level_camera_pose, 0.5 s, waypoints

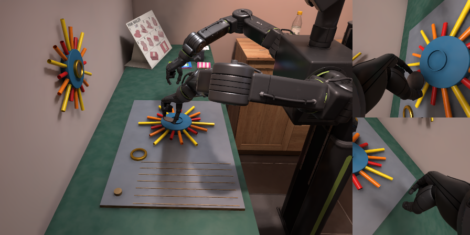R -10 520 1091, 0 100 0, -99 0 -17, 11, tips 12 22 104, 13 56 105, 5 37 60, -8 34 55, -18 34 49. L -26 550 838, -25 94 -24, 69 0 -72, 29, tips 12 -10 105, 12 -65 105, 5 -37 53, -9 -36 48, -19 -35 44. Base. Camera 635, 0 55 84, 100 0 0
R498630523500600500401500483011t500500500i500500500m500500500r500500500l500500500 L493637459475594476569500428029t500500500i500500500m500500500r500500500l500500500 B500500500

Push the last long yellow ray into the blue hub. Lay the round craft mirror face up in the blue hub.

R503624541500600500400500501012i500499500m500500502l501499501 L500640473471592472569500428014t501491499i501509499l500500501
